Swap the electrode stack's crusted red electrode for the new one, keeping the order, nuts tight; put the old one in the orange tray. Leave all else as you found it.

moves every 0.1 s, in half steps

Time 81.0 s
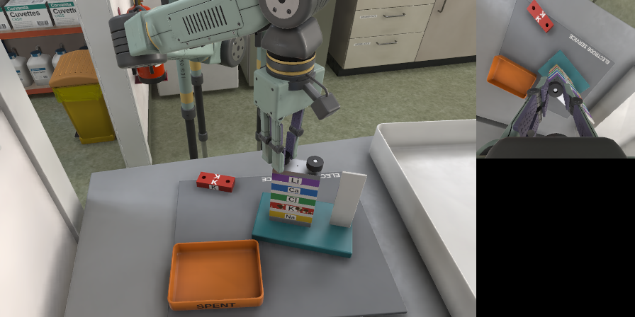C542 R516593355500600500576500565025e452568408

R500500502500384500500
R500500502500382500500e500496500
R500500502500380500500
R500500502500380500500
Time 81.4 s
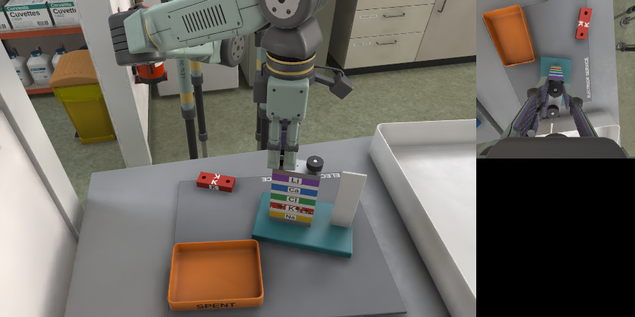C542 R516593355500600500504500600025e452568408

R500500502500382500500e500498502
R500500502500382500500
R500500502500382500500e500498500
R500500500500382500500e498494504
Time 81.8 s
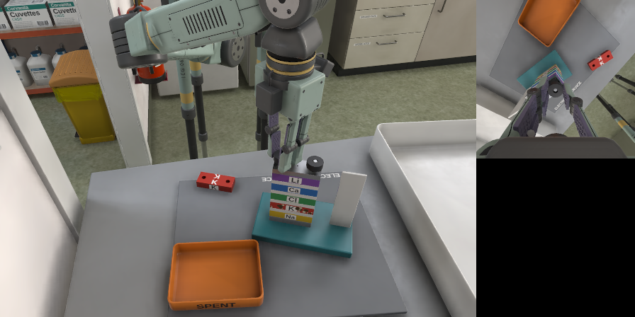C542 R516593355500600500428500570025e452569408

R500500500498382500500
R500500500498382500500e498498502
R500500500500382500500e500496502
R500500500500384500500
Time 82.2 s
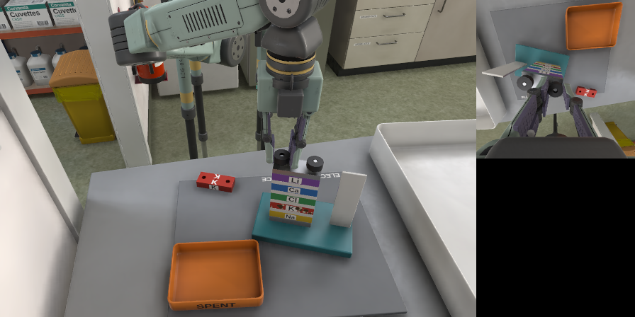C542 R516593355500600500400500493025e452567408

R500500500500382500500
R500500500500390500500
R500500500500430500500
R500500500500472500500
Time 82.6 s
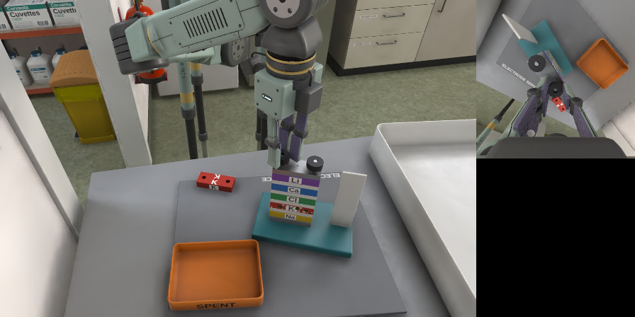C542 R516593355500600500429500430025e452571407

hold
hold
R500500500500502500510
R500500500500510500509
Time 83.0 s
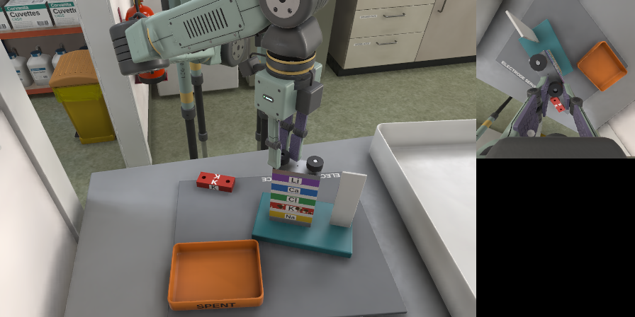C542 R516593355500600500430500428026e452571406

R500500500500548500500
R500500500500588500500
R500500500500612500500
R500500502500618500500
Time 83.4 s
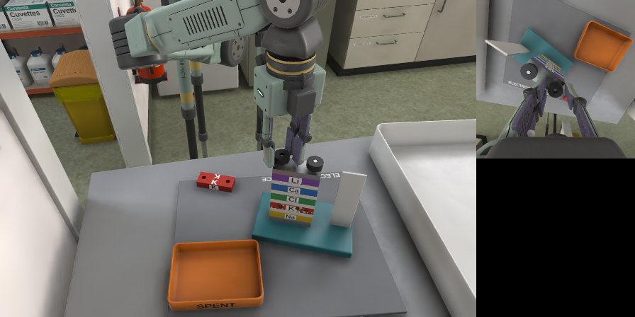C542 R516593355500600500404500472034e452568408

R500498502500620498500
R500500500500616498500
R500500500500616500500e500470518
R500500500500616500500
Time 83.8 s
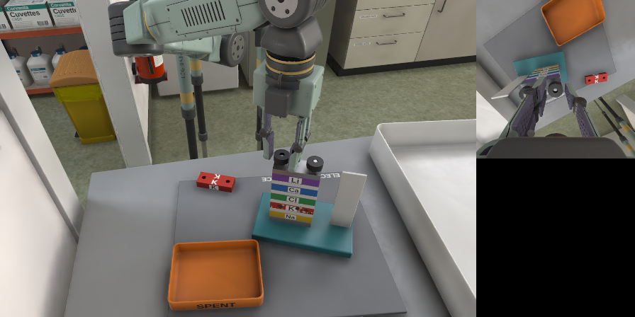C542 R516593356500600500415500552034e451563411

R500498500500616500500
R500500500500618500500
R500500500500618500500e500492504
R502500500500618498500
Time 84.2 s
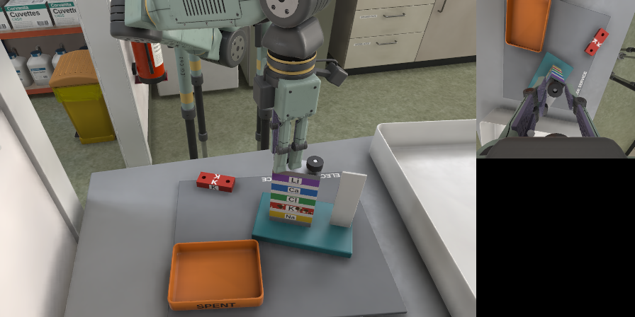C542 R516593356500600500481500598034e452559413

R500500500500618498500e498504498
R500500500500618500500
R500500500500618500500e499508496
R500500500500618500500
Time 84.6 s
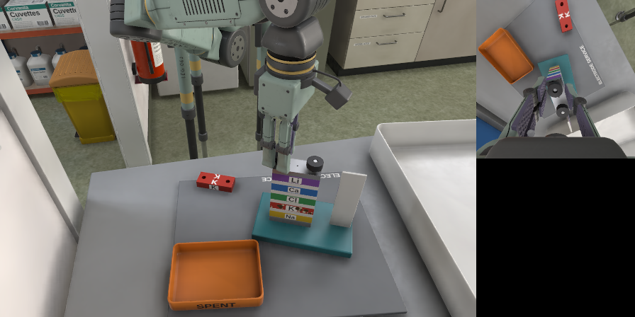C542 R516593356500600500551500586034e452558414

R500502500500616500500e500504496
R500500500500618500500e500500500
R500500500500616500500e500506496
R500500498500616500500e500502498
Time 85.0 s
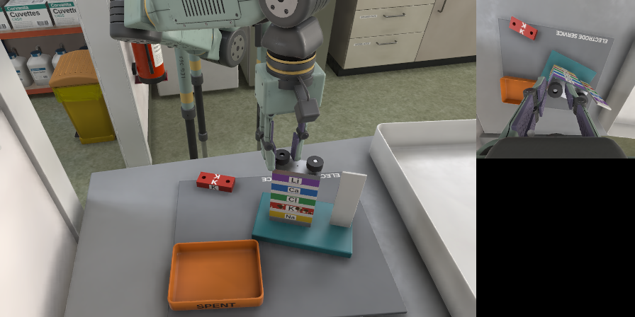C542 R516593356500600500598500520034e452559413

R500500498500618500500e502496500
R500500500500618500500e500500500
R500500500500618500500e500500502
R500500500500616500500e500504498
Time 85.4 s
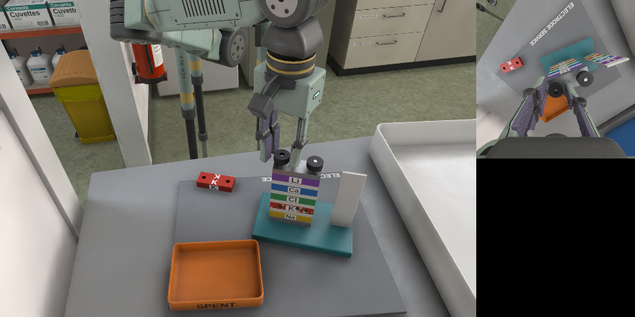C542 R516593355500600500575500434034e452559413

R500500500500618500500
R500500500500618500500e500502498
R500500500500616500500
R500500500500612498500e499492506
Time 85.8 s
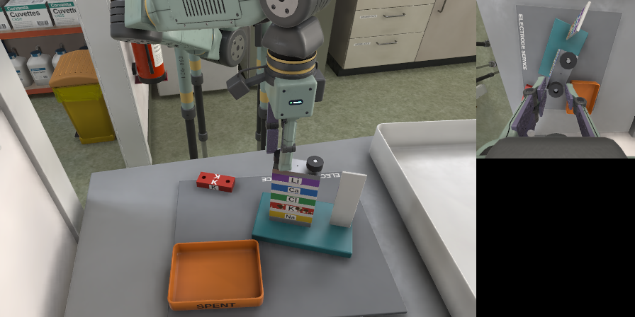C542 R516593355500600500501500400034e452558413

R500498500500570500500
R498498500500528500480
R500500500500504500500
R500502500500490500500
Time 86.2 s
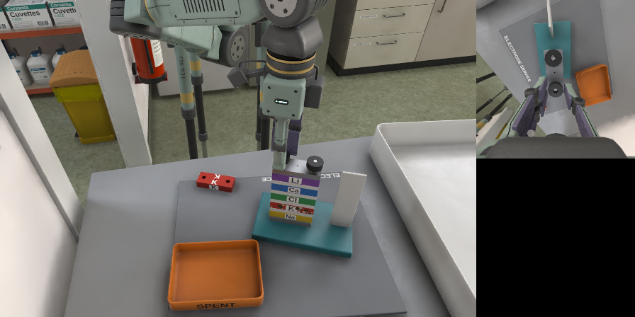C542 R516593355500600500469500405031e452557414

R500500500500452500500
R502500500500410500500
R502500500500386500500
R502500500500380500500
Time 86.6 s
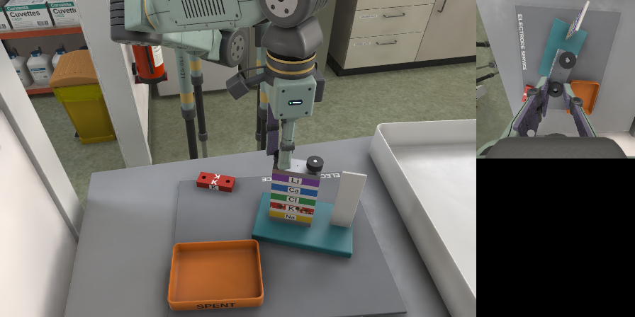C542 R516593355500600500511500401025e452560412

R502500502500382500500
R502500502500384500500
R502500502500384500500
R502500502500384500500
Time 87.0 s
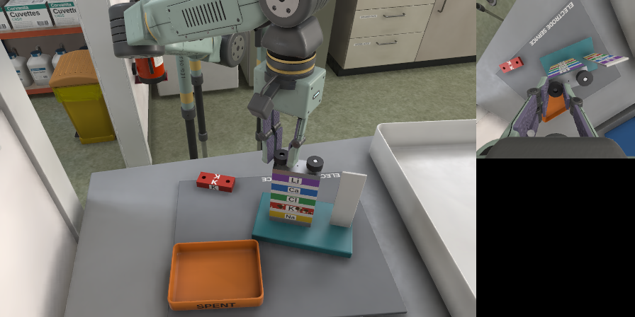C542 R516593355500600500587500450025e452565410

R500500502500384500500
R500500502500384500500e500506496
R500500502500384500500
R500500502500382500500e500506496
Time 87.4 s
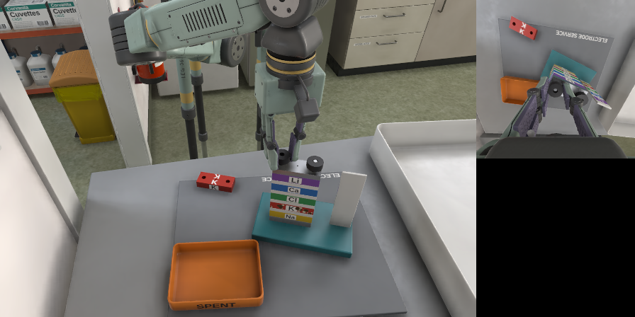C542 R516593355500600500598500520025e452568408

R500500502500382500500e500496502
R500500502500382500500
R500500502500384500500e500498502
R500500502500382500500e500496502
